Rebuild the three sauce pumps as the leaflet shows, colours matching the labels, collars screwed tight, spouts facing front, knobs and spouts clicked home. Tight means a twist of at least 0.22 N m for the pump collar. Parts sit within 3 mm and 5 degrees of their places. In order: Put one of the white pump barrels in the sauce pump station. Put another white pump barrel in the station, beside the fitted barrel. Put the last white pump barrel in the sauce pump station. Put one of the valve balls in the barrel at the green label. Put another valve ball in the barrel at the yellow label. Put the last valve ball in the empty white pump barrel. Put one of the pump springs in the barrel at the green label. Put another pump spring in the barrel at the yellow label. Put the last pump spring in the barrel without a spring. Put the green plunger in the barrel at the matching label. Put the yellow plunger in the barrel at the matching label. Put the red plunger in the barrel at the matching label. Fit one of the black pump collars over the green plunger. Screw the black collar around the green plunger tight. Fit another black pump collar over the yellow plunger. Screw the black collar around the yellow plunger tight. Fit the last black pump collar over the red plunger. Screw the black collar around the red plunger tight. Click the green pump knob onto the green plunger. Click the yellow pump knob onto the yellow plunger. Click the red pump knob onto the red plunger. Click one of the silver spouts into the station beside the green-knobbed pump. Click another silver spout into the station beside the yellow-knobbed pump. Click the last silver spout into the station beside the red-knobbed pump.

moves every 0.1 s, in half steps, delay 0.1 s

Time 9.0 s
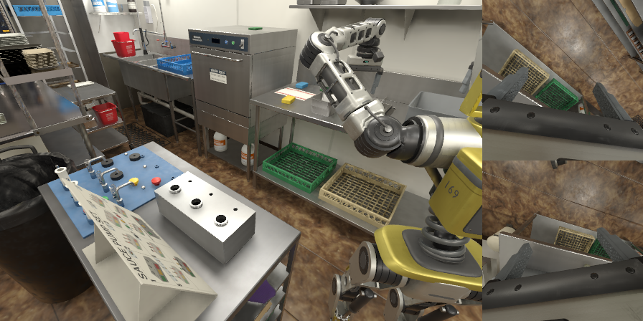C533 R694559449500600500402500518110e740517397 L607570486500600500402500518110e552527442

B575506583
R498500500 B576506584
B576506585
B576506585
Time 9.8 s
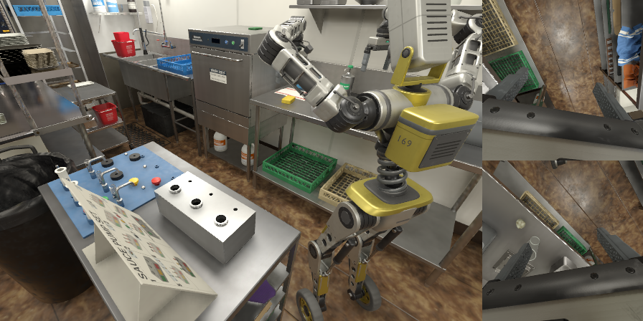C533 R641559532500600500405500468110e708517508 L548570522500600500405500468110e521527456

B576506584
B575506584
B574506583
B573505581
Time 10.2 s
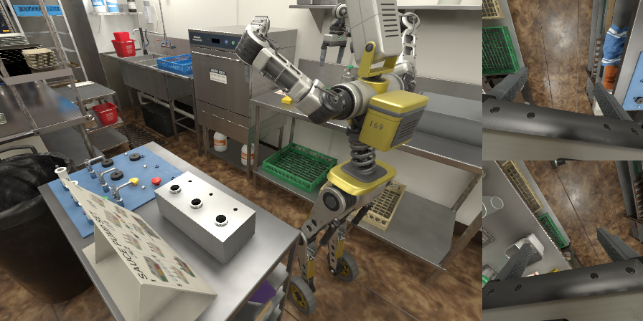C533 R601559560500600500416500445110e671517554 L513570527500600500417500445110e504527456

B572505580
B570505578
B569505576
B567504574
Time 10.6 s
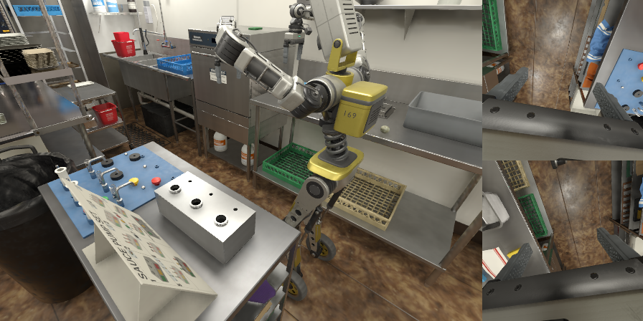C533 R558559577500600500432500427110e627517588 L480570524500600500432500427110e488527453

B565504572
B562504570
B560504567
B557504564
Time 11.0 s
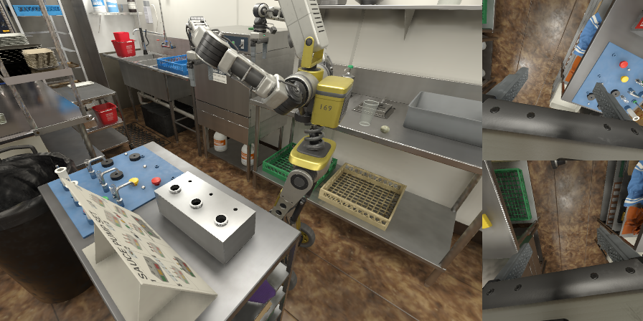C533 R516559583500600500449500414110e582517609 L452570515500600500449500414110e475527447

B555503561
B552502557
B549502554
B545502551
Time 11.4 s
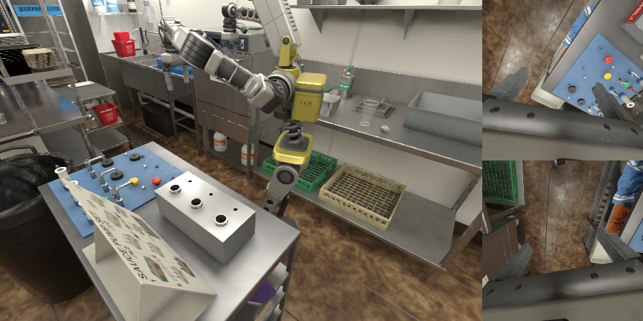C533 R480559581500600500466500406110e540517618 L429570502500600500466500406110e464527440

B542502547
L500500500 B539502543
R502500502 B536501540
B532501536
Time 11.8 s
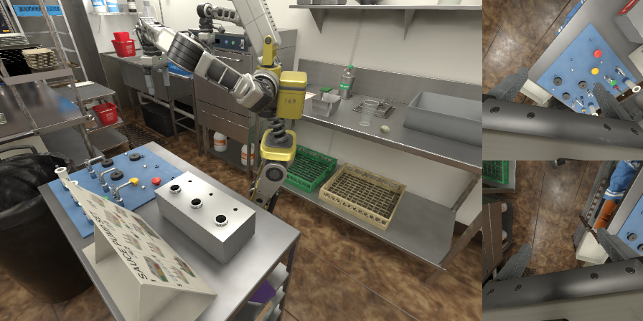C533 R453559575500600500480500402110e507517620 L414570490500600500480500402110e458527433

B528501531
B525501527
B521500523
L500500502 B517500519
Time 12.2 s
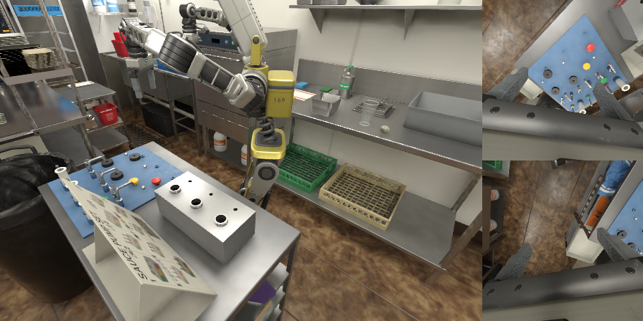C533 R436559569500600500489500401110e485517619 L405570480500600500489500401110e454527428

B513500515
B509500511
B505500506
R502500502
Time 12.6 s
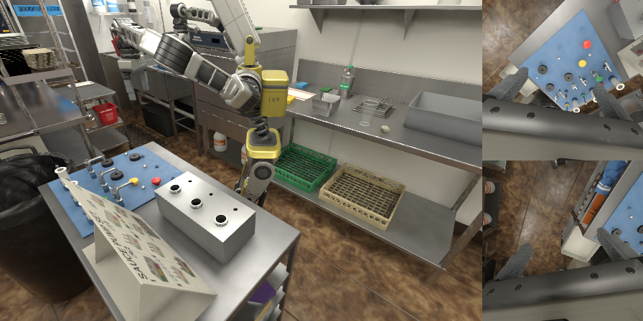C533 R427559565500600500494500400110e474517618 L401570475500600500494500400110e452527426

hold
hold
hold
hold
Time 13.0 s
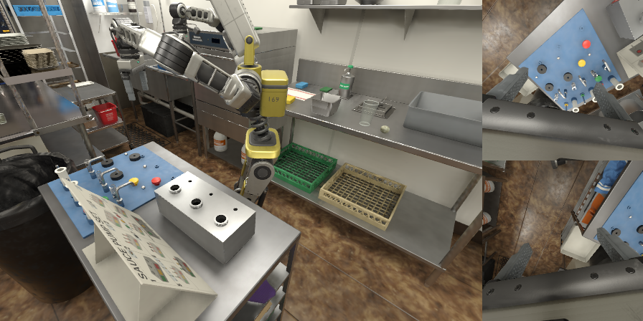C533 R427559565500600500494500400110e474517618 L401570475500600500495500400110e452527425

B500500501
B500500505
B500500511
B500500518
B500500524
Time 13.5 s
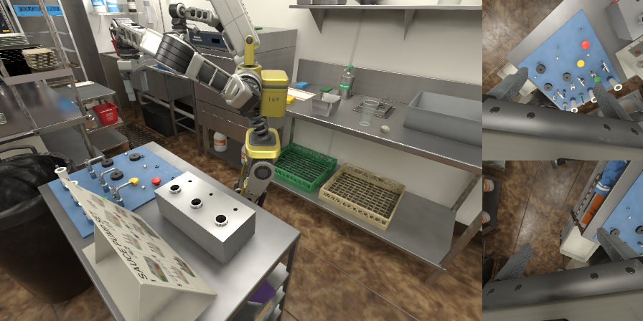C533 R426559564500600500496500400110e472517618 L401570473500600500496500400110e453527424

B500500530
R500500498 L502500498 B499500537
B499500543
B499500549
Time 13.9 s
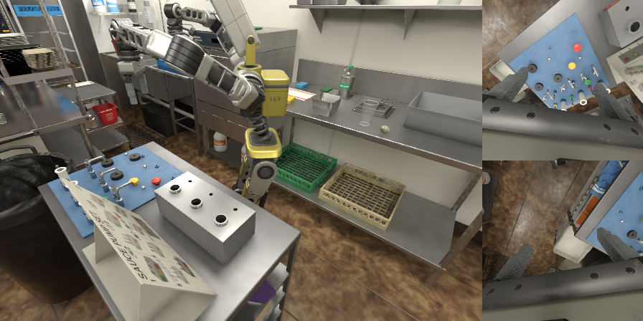C533 R423559556500600500505500400110e464517613 L406570463500600500505500400110e462527419

B500500554
B500500559
B499500563
B499500567
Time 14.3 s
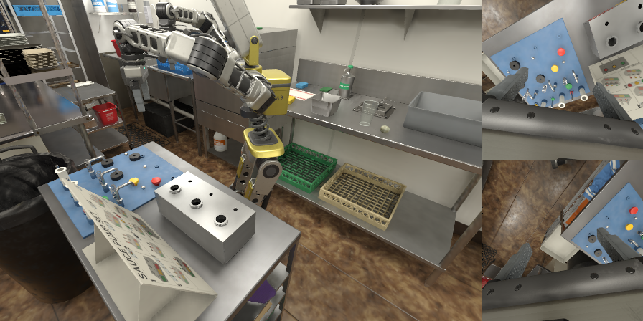C533 R418559540500600500520500402110e450517604 L416570446500600500521500402110e479527412

B499500572
R500500498 B499500576
L500500498 B499500578
B499500580
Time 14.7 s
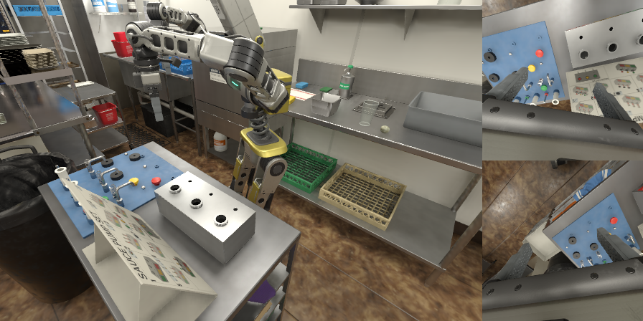C533 R416559519500600500541500409110e434517587 L434570427500600500541500409110e502527406

B499500583
B499500585
B499500586
B499500586
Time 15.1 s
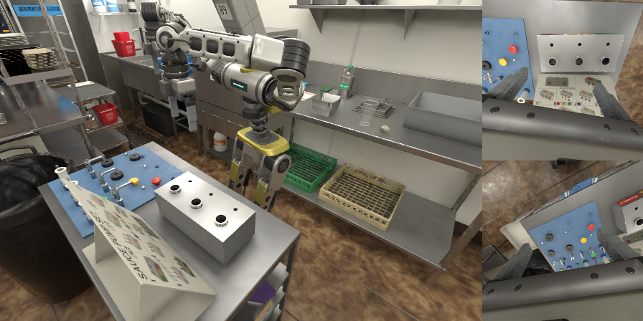C533 R420559494500600500562500421110e420517565 L460570409500600500562500421110e531527406

B499500586
B499500586
B499500585
B499500583
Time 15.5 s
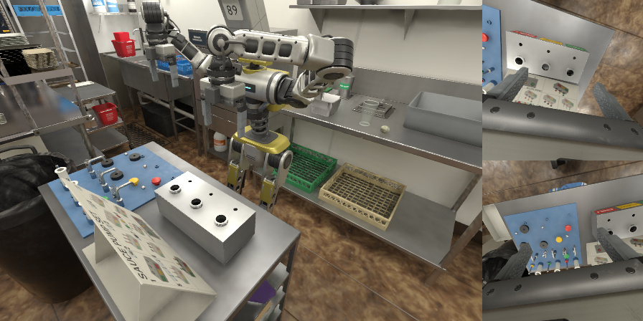C533 R429559470500600500580500440110e411517539 L490570398500600500580500440110e559527413

B499500581
B499499579
B499499576
B499500572
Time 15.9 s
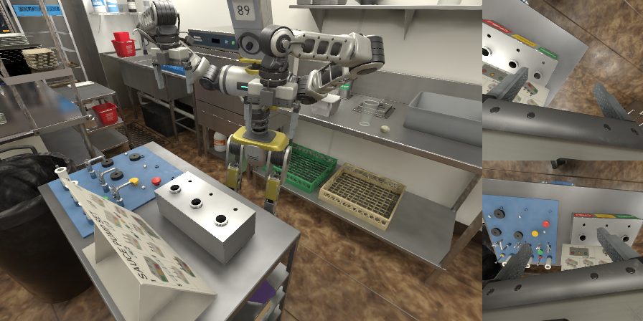C533 R444559451500600500592500461110e410517513 L520570396500600500592500461110e584527427

B499500568
B499500564
B500500560
B500500555
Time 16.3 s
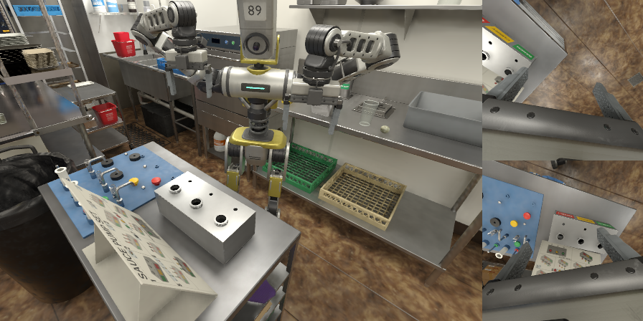C533 R460559437500600500598500481110e413517491 L545570399500600500598500481110e601527443

R498500500 B499500549
L498500500 B499500543
B500500538
B500500532
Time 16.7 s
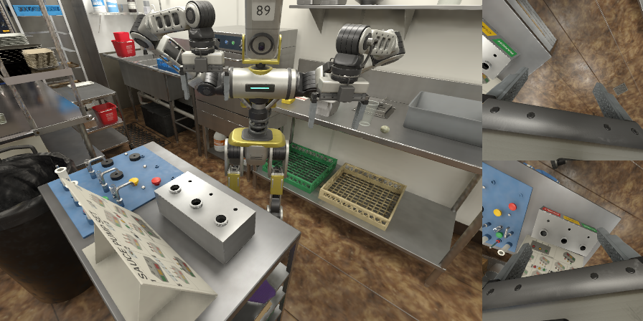C533 R472559430500600500600500495110e419517476 L563570405500600500600500496110e612527457

B500500525
B500500518
L498500500 B500500512
R498500500 B500500506
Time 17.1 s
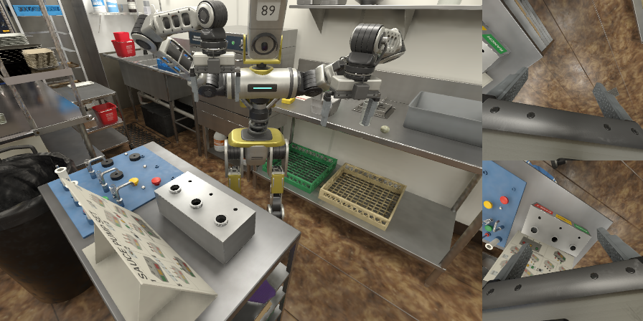C533 R480559427500600500600500503110e423517468 L572570409500600500600500504110e617527464

hold
hold
hold
hold
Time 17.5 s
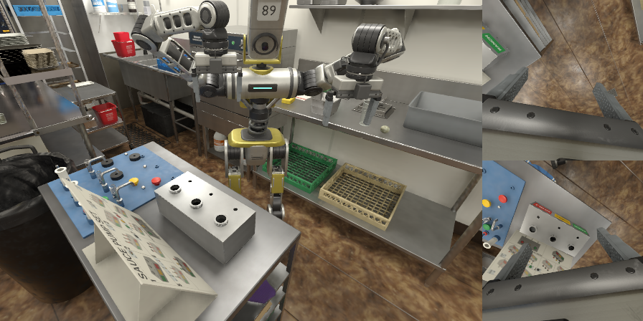C533 R480559426500600500600500504110e423517467 L573570409500600500600500505110e617527465

R489488498500508500460
R477480496502516500460
R464490492504526499460
R454508490504534499486
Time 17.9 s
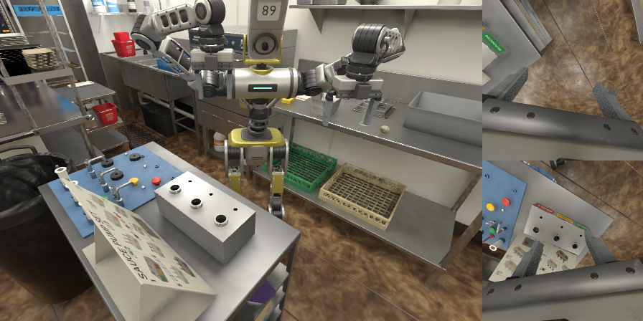C533 R477556426500600501600500497066e422517468 L573570409500600500600500505110e617527465

R449522488504538499500
R449528488504538499500e474516513
R449530488506538499500e474516515
R449530488506538499500
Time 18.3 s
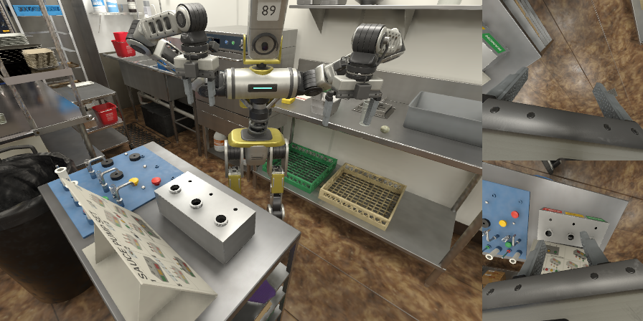C533 R467561423502600504595500469057e417521471 L573570409500600500600500505110e617527465

R447532489504538499500
R447532489504538497500
R449530488504538497500e469534507
R449530488504538497500e470536505
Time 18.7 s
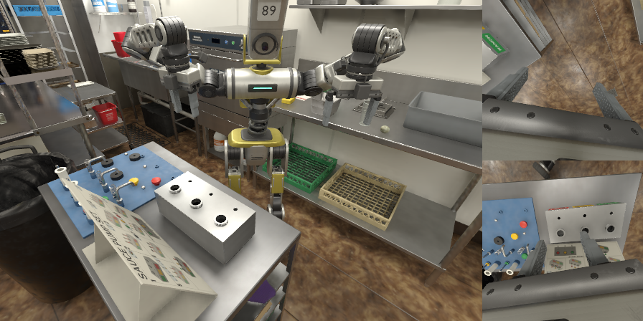C533 R455568421505600507582500443057e411526473 L573570409500600500600500505110e617527465

R451532488504538497500
R449530486504538497500
R449530486502538498500
R451532488502538498500e475538508
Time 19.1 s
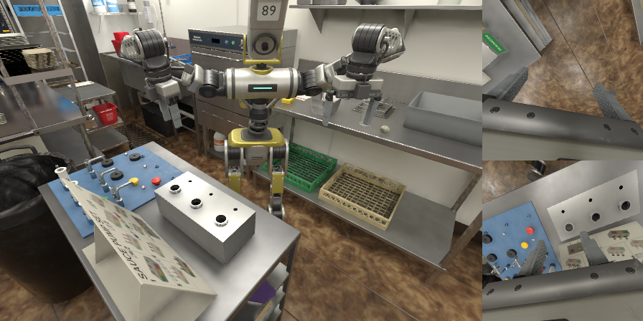C533 R445574418509599508563500422057e405533475 L573570409500600500600500505110e617527465

R449532488502538498500
R449530486501538496500
R449530486501538496500
R451530486501538496500
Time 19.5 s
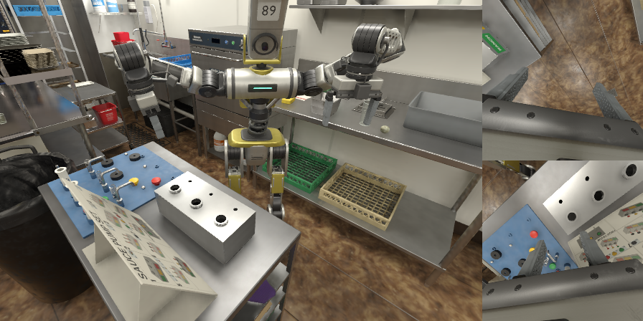C533 R434581415514599506539500408057e400540477 L573570409500600500600500505110e617527465

R449532486501538496500e483534509
R449532486501538496500
R449530486501538496500
R451530484499538496500e488532510
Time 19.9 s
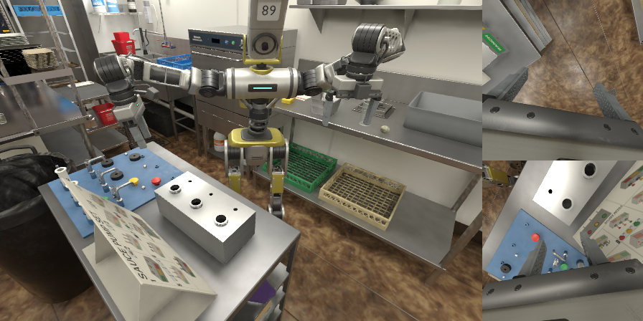C533 R423588412518598502511500401057e396547480 L573570409500600500600500505110e617527465

R449532484499538496500
R447532487499538496500
R449530486499538496500
R449530484499538496500
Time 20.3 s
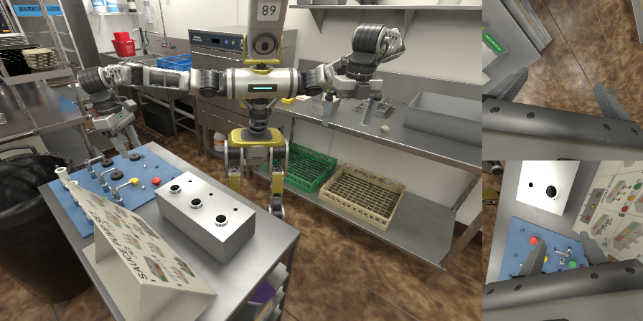C533 R412594409522598496483500402057e394553482 L573570409500600500600500505110e617527465

R449530484499538496500
R449530484497538496500
R449532484497538496500
R449534484497538496500
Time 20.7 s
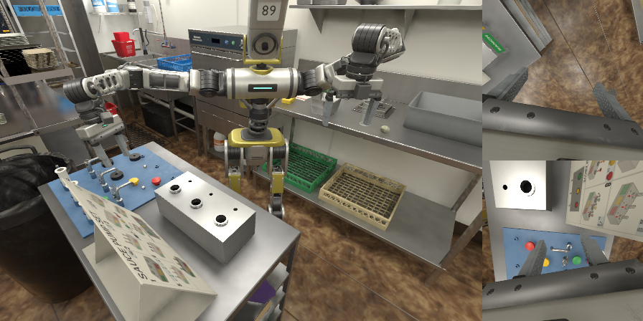C533 R401601406523597489456500410057e393556483 L573570409500600500600500505110e617527465

R447536485497538496500
R447538485495538497500
R447540485495538497500
R447542485496538499500e498518498
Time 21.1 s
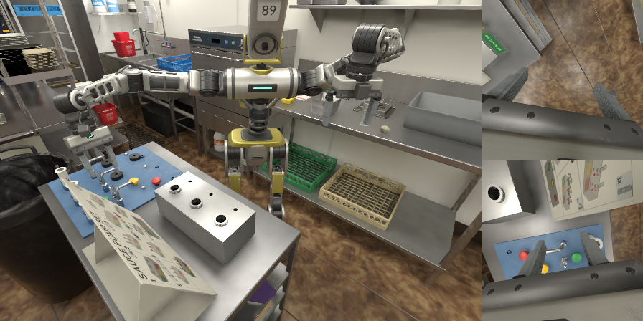C533 R390609402521596481432500426057e392558484 L573570409500600500600500505110e617527465

R447544485496538499500
R447548485496538499500
R447550485495538497500
R447554485496538499500
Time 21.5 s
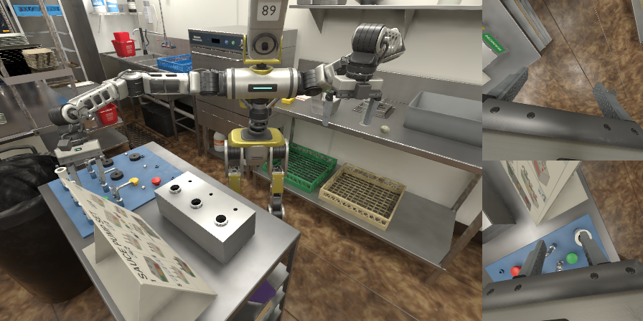C533 R378619399516595473414500448057e392562483 L573570409500600500600500505110e617527465

R453556488496532499500
R464554490498526498500
R479544495498516500500
R493532497
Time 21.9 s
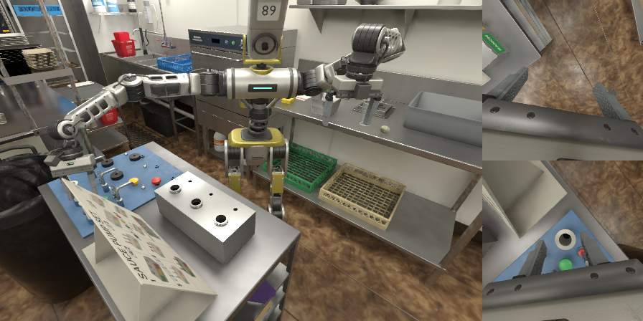C533 R369630397511594468405501469057e393564479 L573570409500600500600500505110e617527465

R500524500
R500516500
R500510500
hold
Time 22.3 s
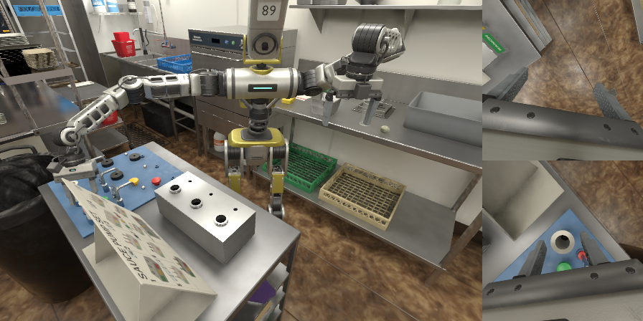C533 R369635397510594467405500469057e394566478 L573570409500600500600500505110e617527465

hold
hold
R500500500500500500460
R500500500500500500460
R500500500500500500460
